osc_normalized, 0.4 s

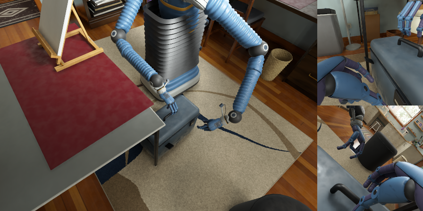R 418 481 405, -2 22 -98, -7 97 22, 43, tips 15 12 144, 23 71 142, 6 71 142, -10 72 137. L 276 673 327, 15 -63 -76, -99 -14 -8, 36, tips 15 -5 144, 15 -76 142, 6 -36 78, -9 -31 70. Camera 937 992 1462, -36 -45 -81, -80 60 3

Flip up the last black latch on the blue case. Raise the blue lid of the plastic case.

[-0.008, 0.031, -0.023, -0.012, -0.004, 0.006, 0.25, 0.000, 0.000, 0.000, 0.000, 0.000, 0.000, 0.000, 0.000, 0.000, 0.000, 0.000, 0.000, 0.002, -0.002, 0.001, 0.000, 0.000, 0.000, 0.40, 0.000, 0.000, 0.000, 0.000, 0.000, 0.000, 0.000, 0.000, 0.000, 0.000, 0.000, 0.000]
